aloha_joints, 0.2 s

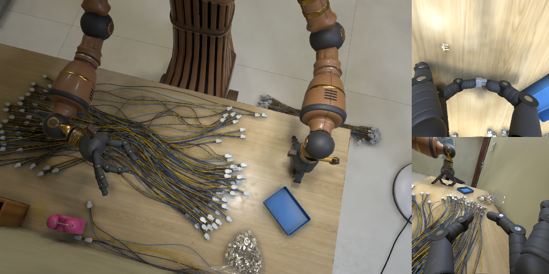R joints 25 1 65 85 -79 -21, 639 -16 151, 19 98 -10, 91 -14 39, 24, tips 0 -22 145, 23 102 129, 0 19 147, -23 102 129. L joints 7 38 88 -143 94 0, 479 486 6, 1 2 -100, 100 2 1, 15, tips 0 18 129, 23 -94 136, 0 -14 131, -23 -94 136. Torso joints 749. Camera 790 250 1056, -30 -7 -95, -26 97 1
[0.117, 0.657, 1.534, -2.504, 1.647, 0.000, 0.12, 0.000, 0.018, 0.129, 0.023, -0.094, 0.136, 0.000, -0.014, 0.131, -0.023, -0.094, 0.136, 0.441, 0.012, 1.141, 1.480, -1.382, -0.373, 0.19, 0.000, -0.022, 0.145, 0.023, 0.102, 0.129, 0.000, 0.019, 0.147, -0.023, 0.102, 0.129, 0.749]

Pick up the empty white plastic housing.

[0.019, 0.768, 1.648, -2.412, 1.501, 0.122, 0.10, 0.000, 0.017, 0.128, 0.023, -0.096, 0.134, 0.000, -0.013, 0.130, -0.023, -0.096, 0.134, 0.441, 0.013, 1.141, 1.481, -1.382, -0.373, 0.19, 0.000, -0.022, 0.145, 0.023, 0.102, 0.129, 0.000, 0.020, 0.146, -0.023, 0.102, 0.129, 0.749]
